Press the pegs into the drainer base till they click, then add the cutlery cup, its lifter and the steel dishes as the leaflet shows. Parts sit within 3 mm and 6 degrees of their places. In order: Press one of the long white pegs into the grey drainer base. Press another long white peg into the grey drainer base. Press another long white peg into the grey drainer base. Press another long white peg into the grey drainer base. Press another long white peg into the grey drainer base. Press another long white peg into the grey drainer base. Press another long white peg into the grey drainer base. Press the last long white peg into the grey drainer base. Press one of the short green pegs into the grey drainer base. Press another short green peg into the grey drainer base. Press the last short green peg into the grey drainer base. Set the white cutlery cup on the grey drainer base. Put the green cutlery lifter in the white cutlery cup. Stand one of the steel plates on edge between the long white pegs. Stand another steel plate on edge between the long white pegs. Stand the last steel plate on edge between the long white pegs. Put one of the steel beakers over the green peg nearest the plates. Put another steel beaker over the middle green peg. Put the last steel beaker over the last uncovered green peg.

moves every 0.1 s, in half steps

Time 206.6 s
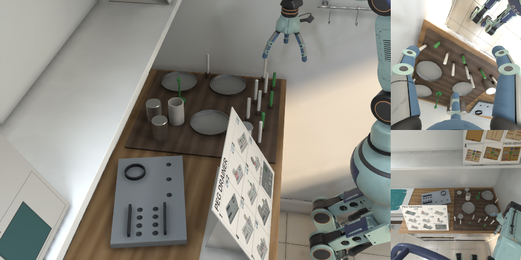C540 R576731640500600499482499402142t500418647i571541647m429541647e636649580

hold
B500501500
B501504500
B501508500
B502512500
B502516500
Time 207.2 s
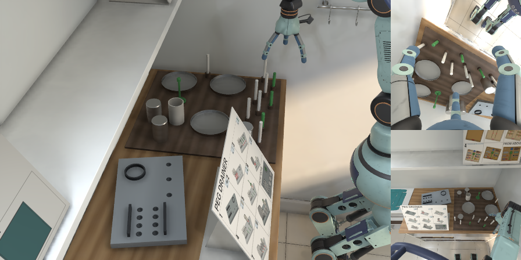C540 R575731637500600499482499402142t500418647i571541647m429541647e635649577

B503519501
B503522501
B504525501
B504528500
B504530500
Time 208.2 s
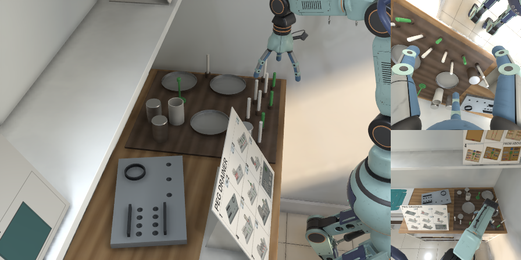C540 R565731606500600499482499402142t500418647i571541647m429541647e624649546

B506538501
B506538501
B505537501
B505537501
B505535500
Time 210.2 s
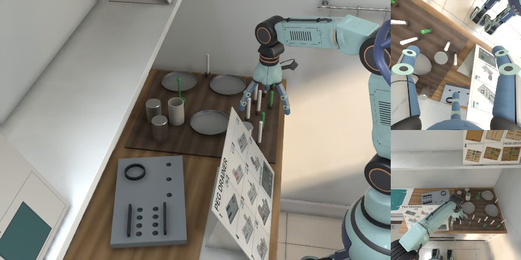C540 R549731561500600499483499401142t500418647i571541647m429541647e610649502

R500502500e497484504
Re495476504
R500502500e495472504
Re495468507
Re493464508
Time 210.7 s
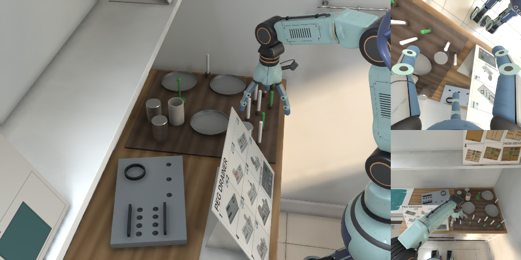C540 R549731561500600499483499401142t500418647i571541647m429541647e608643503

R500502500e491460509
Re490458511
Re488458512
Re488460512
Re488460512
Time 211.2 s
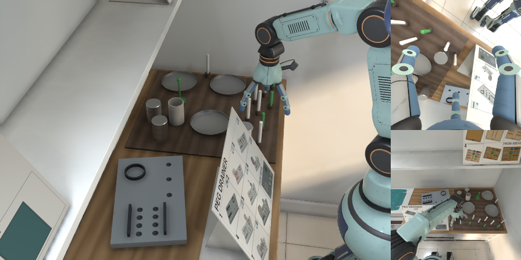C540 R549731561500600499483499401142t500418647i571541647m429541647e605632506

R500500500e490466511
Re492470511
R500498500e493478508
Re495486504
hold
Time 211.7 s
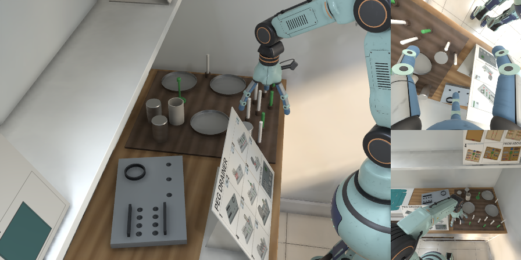C540 R549731561500600499483499401142t500418647i571541647m429541647e603625509

hold
hold
hold
hold
hold
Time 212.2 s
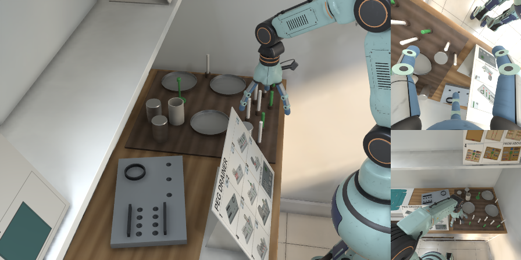C540 R549731561500600499483499401142t500418647i571541647m429541647e603625509

E488499
E465498
E442497
E434497
E448498
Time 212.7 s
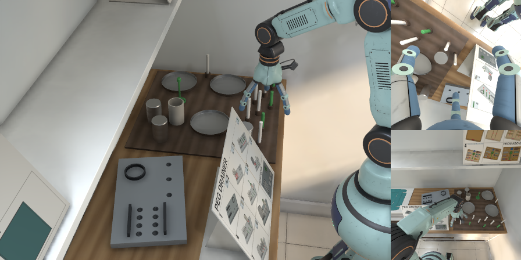C540 R549731561500600499483499401142t500418647i571541647m429541647e603625509

hold
hold
hold
hold
hold
hold
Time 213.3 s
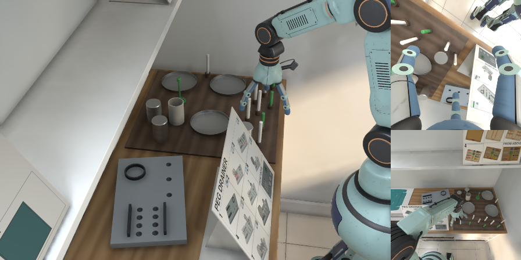C540 R549731561500600499483499401142t500418647i571541647m429541647e603625509

R487514495501506501500t500502500i498499500m502499500
R475530491503512503500t500512500i490494500m510494500
R465544486501518504500i490494500m510494500
R462552486503524506500t500510500i491495500m509495500
R465556489504528507500t500507499i491495499m509495499
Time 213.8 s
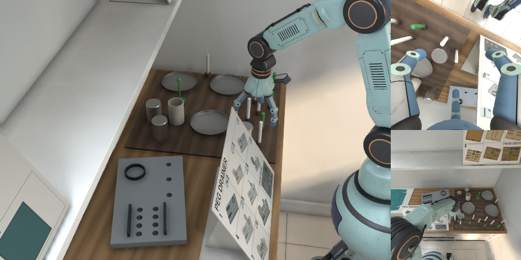C540 R541741558497600502467501406122t500431647i560534647m440534647e598627512

R471554489502528509500t500506500i491495500m509495500
R482540492501524507500t500505500i491495500m509495500
R490530495503520506500t500506500i490494500m510494500
R499522499503512503500t500507500i490494500m510494500
R501518499501506501500t500508500i490494500m510494500
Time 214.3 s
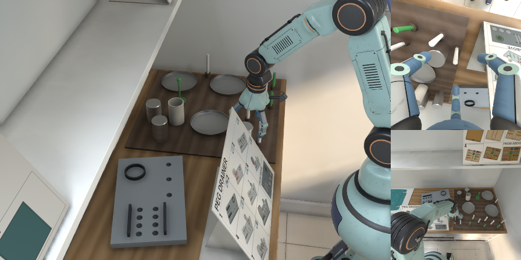C540 R538751557494600505451501413094t500441647i545526647m455526647e592629514

R500510500t500508500i490494500m510494500
Rt500508500i490494500m510494500
Rt500508500i490494500m510494500
Rt500508500i489494500m511494500
Rt500511500i489494500m511494500
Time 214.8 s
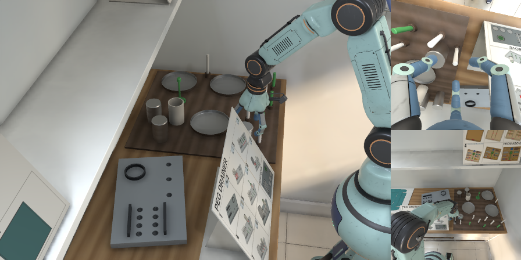C540 R538752557493600505450501413063t500453647i531518647m469518647e592630515

Rt500512500i491495500m506497500
Rt500512500i495497500m505497500
Rt500512500i497498500m503498500
Rt500501499i497498499m503498499
Rt500508497i487493495m513492495
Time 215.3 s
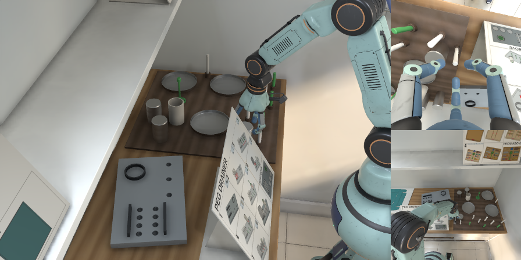C540 R538752557493600505450501413042t500467646i523513646m476514646e592630515

Rt500505500i499500500m501499500
R500506500t500508499i493496498m507496498
R500516503t500504501i497498502m503498502
R500524503t500510501i492495501m508496501
R501528501t500509501i493496501m508496501
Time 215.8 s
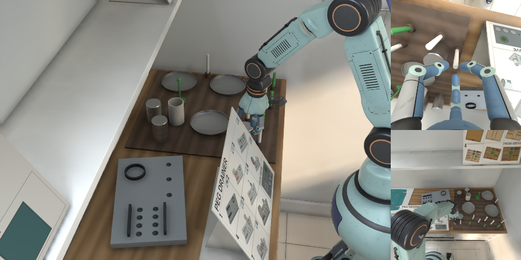C540 R538756557494600505450501413021t500478646i514508646m485508646e590631516

R500526500t500511501i497498501m503498501
R500522500t500505500i497498500m504498500
R500518500t500505500i498499500
Rt500506497i492495496m508495496
Rt500513493i483490489m517490489
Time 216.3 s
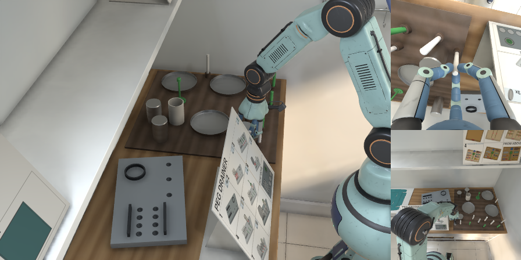C540 R538760557494600505450501413008t500487646i510506646m490506646e587633518

Rt500518489i477487483m523487483
Rt500516491i480488486m520488486
hold
Rt500516491i480488485
Rm520488485
hold
R500492500
R500474500
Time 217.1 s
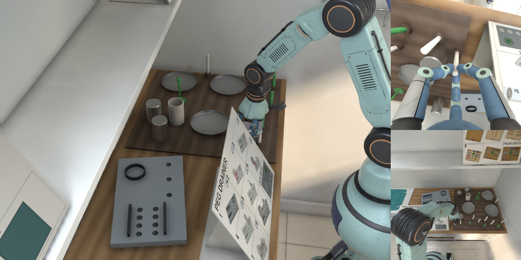C540 R538759557494600505450501413006t500488646i509505645m491505645e587632518

R493464504499498501500i479487485m521488485
R478466509496496501500
R455472517492492500500
R431476523487488498500
R413478523487484498500
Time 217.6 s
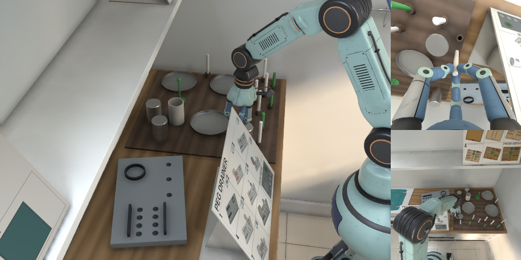C540 R526750561494600497457495410006t500488646i509505645m491505645e586634520

R402480515490482498500
R398482499493480498500
R397486480494478500500
R401490464499478501500
R409494445501480501500
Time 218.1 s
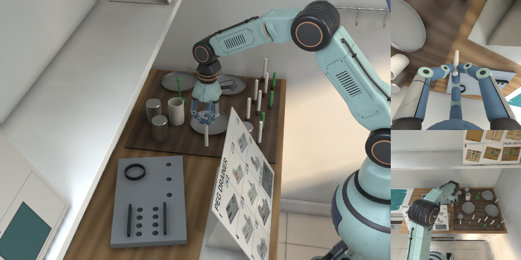C540 R499746556497600491476491403006t500488646i509505645m491505645e570645524

R418496429501482501500
R427498418501482501500
R434500414503482503500
R443502411504484504500
R446502406504484504500
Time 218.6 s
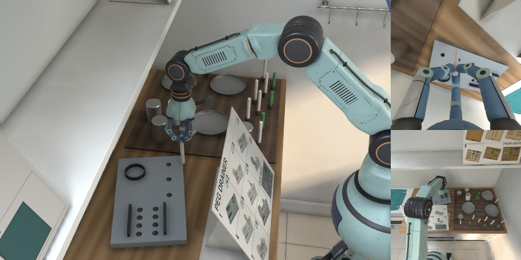C540 R480746533497600494492494401006t500488646i509505645m491505645e560651515

R450502405503486503500
R453504402503486503500
R454504401503486503500
R454504401503486503500
R457506403503486503500
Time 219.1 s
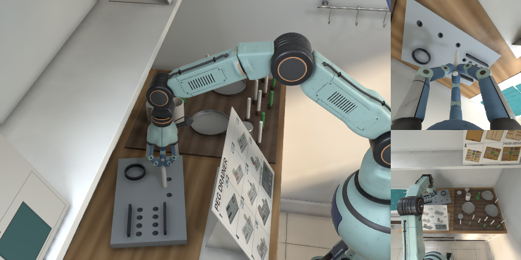C540 R468747506496600497506497400006t500488646i509505645m491505645e553656503

R457506401501486501500
R457506401501486501500
R454510401501486501500
R457514406503486500500
R461516414503488500500
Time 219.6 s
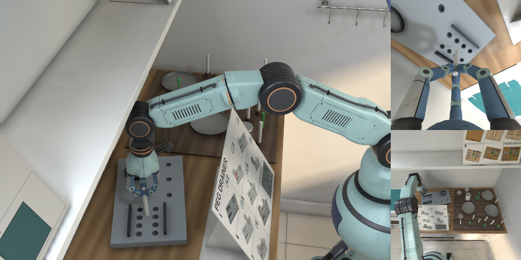C540 R456749480496600499519500402006t500488646i509505645m491505645e544669489

R468514424501490501500
R475516444500492500500
R486518470
R493516487499498501500
hold
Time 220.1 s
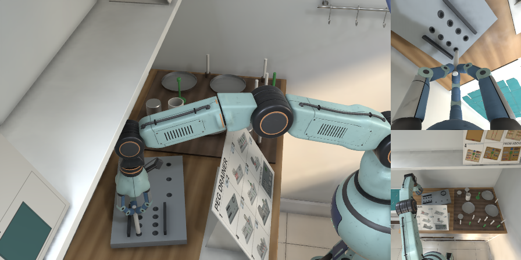C540 R451754469496600499524500403006t500488646i509505645m491505645e539681482

hold
R500500500
hold
R500504503501500501500
R503510506503500503500
R503514506
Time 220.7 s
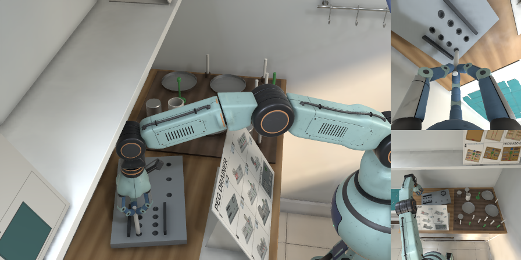C540 R451755469495600500524501403006t500488646i509505645m491505645e540679483

R501514504501500501500
R499514501
R499514501
R500512500
hold
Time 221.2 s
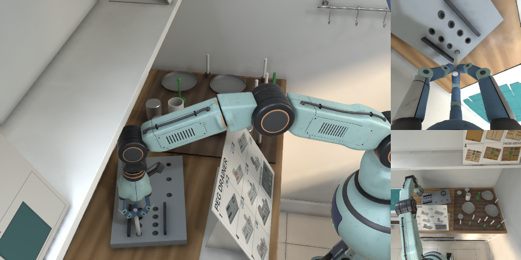C540 R451758470494600501524502403006t500488646i509505645m491505645e539680483

hold
hold
R500512500
R500520500
R500522500
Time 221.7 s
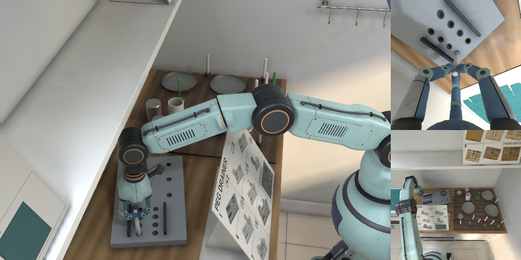C540 R451759470494600501524502403006t500488646i509505645m491505645e539680483

R500526500t500517490i479488485m520487485
R500530500
R500528500
Rt500519489i477487483m523487483
Rt500520488i475486481m525486481
Rt500522487i474485479m527485479
Ri473484479
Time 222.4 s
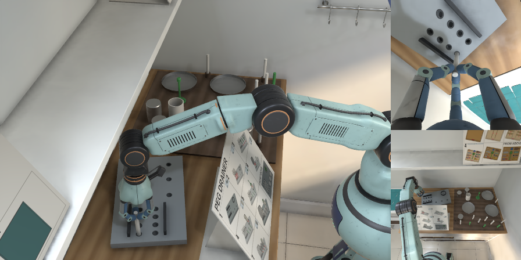C540 R452761470493600501524502403005t500488645i508505644m491505645e539680483

Rt500517491i479488485m522488485
R499518501t500506497i492495496m508495496
R499512501t500499500i501500500m499500500
R500508500t500497500i502501500m497501500
R500504500t500495500i504502500m496502500
Rt500486501i514508501m487508501
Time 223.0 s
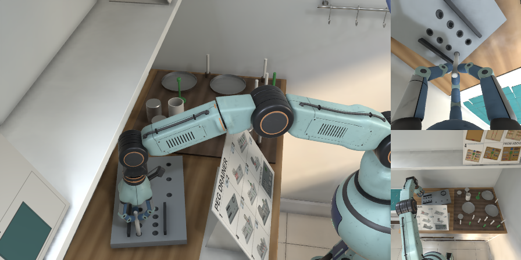C540 R451761470494600501524502403013t500484645i511507645m488507645e539681483

R500494500t500486501i515509501m487508501
R500482500t500492501i511506501m490506501
R501468504i504502501m496502501
R506462519499500501500
R514462539498500504500
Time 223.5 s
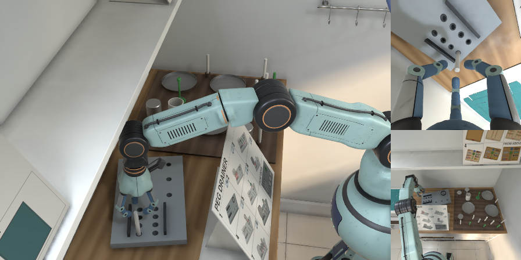C540 R452754473493600500524502403038t500473647i523513646m476513647e541677484

R524462562497498506500
R532464582498498507500
R536472592498500507500
R539480595500498508500
R540488596501498507500
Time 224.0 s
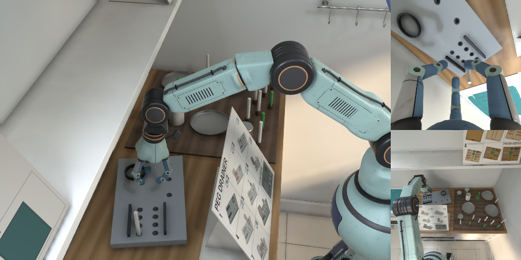C540 R461747496485599498525502403038t500473647i523513647m477513647e551658495

R542496595501498507500
R543502597501498507500
R546504597501498507500
R547506595500500506500
R547506592498500504500
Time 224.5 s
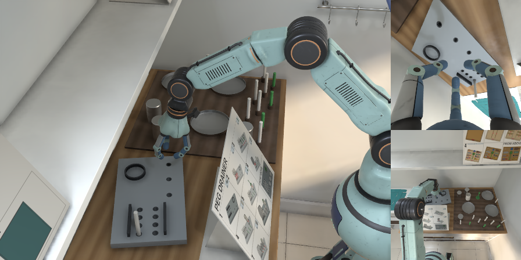C540 R473747523479598498526503404038t500473647i523513647m477513647e562647507

R552506591498498504500
R555504588
R559502587499498501500
R563502586
R568502582499498499500
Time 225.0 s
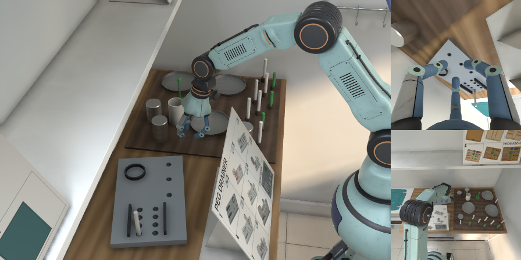C540 R489748547476597495528502404038t500473647i523513647m477513647e570642517

R572500575497498494500
R579498568499498493500
R584498561500498492500
R589498552500498489500
R593502542501498486500
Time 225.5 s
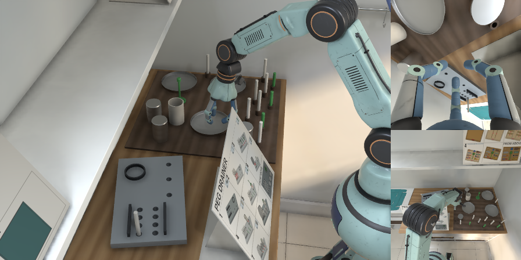C540 R513748564483598493530499405038t500473647i523513647m477513647e579638524

R598504529502498485500
R598504521505498485500
R600506514505498485500
R596510509505498485500
R583510508506498486500
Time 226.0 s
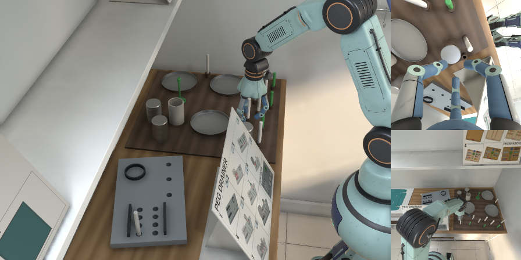C540 R540750569496600497532498405038t500473647i523513647m477513647e589633523

R569510504506498489500
R544514503505500493500
R523514501
R508510500
R503502500501500499500
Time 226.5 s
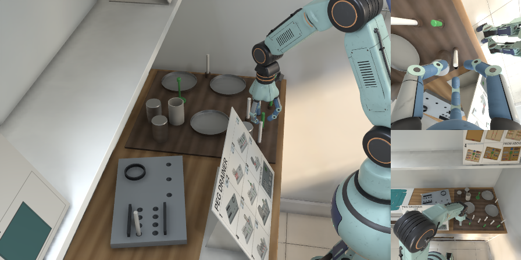C540 R549753569500600499532500405038t500473647i523513647m477513647e592632522

R500500500
hold
R500502500t500506500i495497500m506497500
R500510503t500512500i490494500m511494500
R500520503t500512500i490494500m511494500
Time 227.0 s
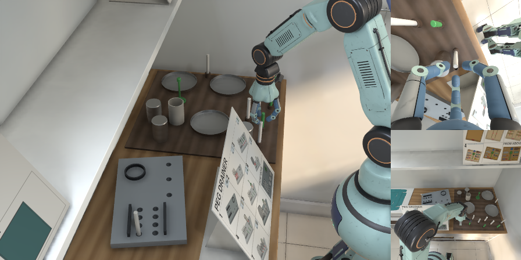C540 R549754570500600500532500405024t500481647i518510647m483510647e592632523

R500524503t500511500i490494500m510494500
R500524500t500508497i490494495m511494495
R500520500t500504500i496498500m504498500
R500518500t500507497i491495496m509495495
Rt500512494i485492492m515492491
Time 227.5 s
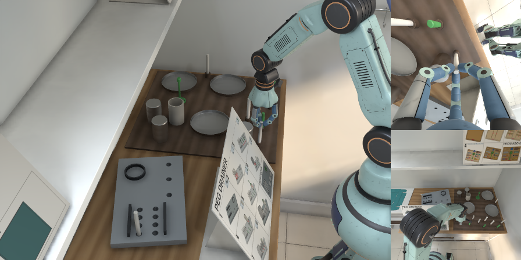C540 R549759570500600500532500405007t500489646i511506647m490506646e589634525

Rt500516490i479488485m521488485
Rt500513493i482490488m518490489
Rt500511494i484491490m516491490
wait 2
R500486500
R499468501
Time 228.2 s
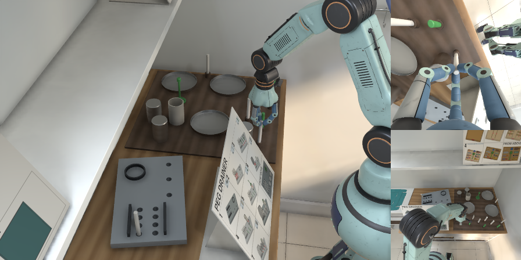C540 R549757570500600500532500405006t500489646i510506646m490505646e589634525

R494460511506500497500
R485458522512502492500
R465456535517504489500
R442452543522504488500
R421456529517506492500
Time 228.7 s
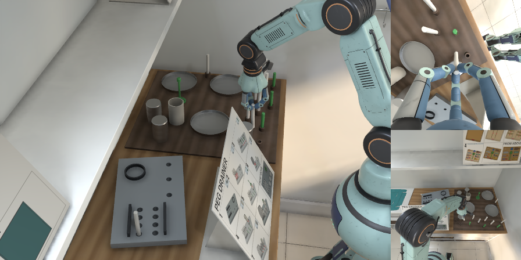C540 R539745578508599514530511405006t500489646i510506646m490505646e588633522

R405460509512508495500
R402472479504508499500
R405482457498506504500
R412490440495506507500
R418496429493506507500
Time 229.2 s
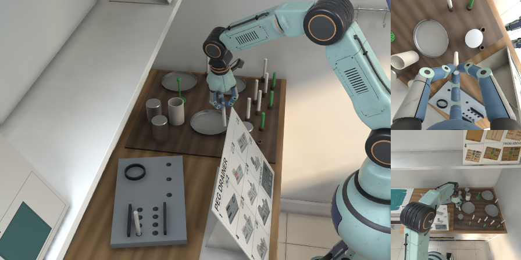C540 R514739569508599514523512403006t500489646i510506646m490505646e577639521

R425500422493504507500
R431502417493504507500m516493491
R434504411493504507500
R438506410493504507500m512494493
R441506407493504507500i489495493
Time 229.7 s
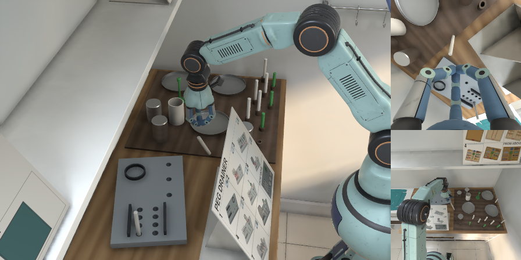C540 R495740545503600508518507402000t500493644i506503644m494503644e569643514

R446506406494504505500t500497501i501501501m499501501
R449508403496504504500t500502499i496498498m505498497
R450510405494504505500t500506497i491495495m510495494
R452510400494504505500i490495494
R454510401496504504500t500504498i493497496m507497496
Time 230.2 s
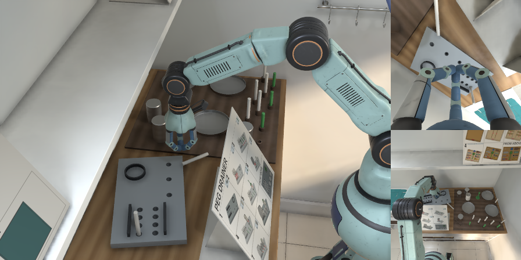C540 R481742518500600504514504401000t500492644i506503644m494503644e562647505

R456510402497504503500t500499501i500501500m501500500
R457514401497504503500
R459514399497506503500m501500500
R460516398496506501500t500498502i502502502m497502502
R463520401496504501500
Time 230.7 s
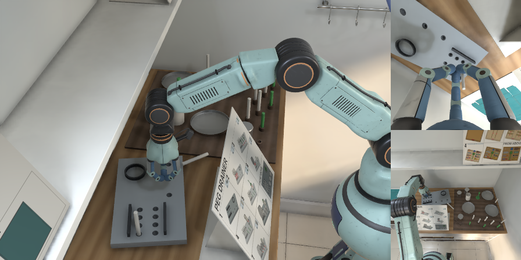C540 R470746490499600502509502400003t500490646i508505646m492504646e554655494

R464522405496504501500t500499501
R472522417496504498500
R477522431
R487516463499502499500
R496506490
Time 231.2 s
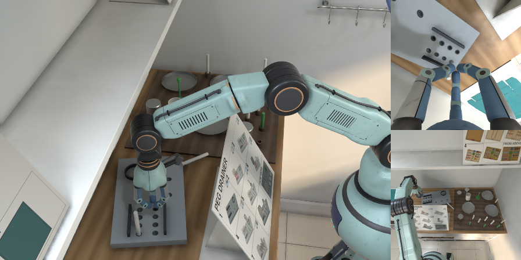C540 R464751473500600500506500400006t500490647i509506647m491505647e547665485

hold
Rt500499500i501500500
R502492509t500489500i509505500m491505500
R509478522500502500500
R521474543500504500500
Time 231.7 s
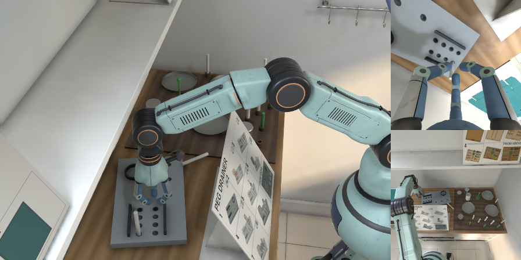C540 R465748476500600500505500400022t500480647i516509646m484509647e548663486

R530476565t500497500
R536484581500502500500
R540490591
R542494595501502499500
R543496597501504499500
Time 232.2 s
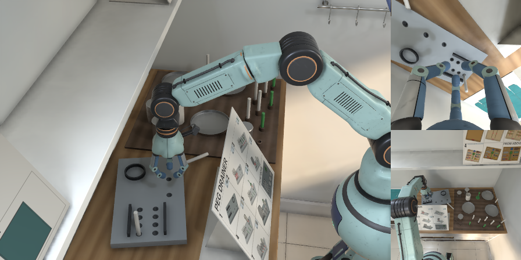C540 R476745499500600500503500400026t500479647i518510647m482510647e556652496

R543498594
R544500595500502500500
R543500594
R543500594501504499500
R542500592
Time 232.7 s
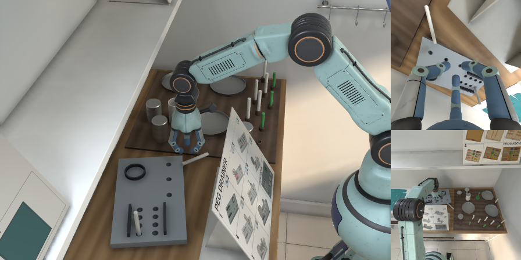C540 R488745525500600500500500400026t500479647i518510647m482510647e564645507

R542500592501502499500
R543500594501502499500
R542500589500504500500
R538500582
R531500569501502499500
